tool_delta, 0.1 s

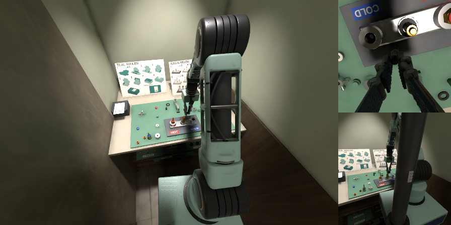R 130 604 535, 0 100 0, -98 0 -19, 13. Base. Camera 712, 0 75 66, 100 0 0

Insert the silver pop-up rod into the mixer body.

R500500503500500500487
